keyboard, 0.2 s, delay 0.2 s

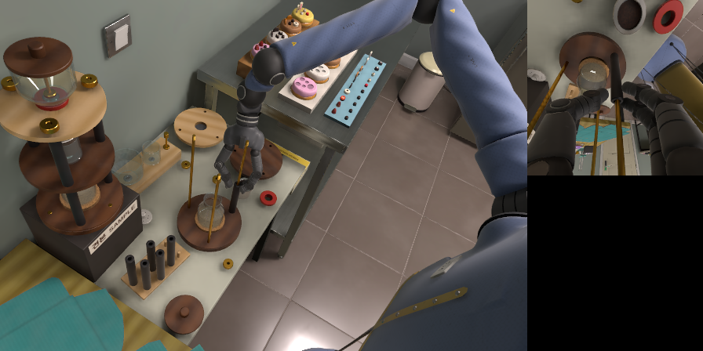R 91 915 699, -1 88 -48, 99 -7 -15, 21, tips 0 -22 177, 15 20 178, -15 21 178. Camera 1816, 14 77 62, 98 -18 0

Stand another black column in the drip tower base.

> r4 w2 z8
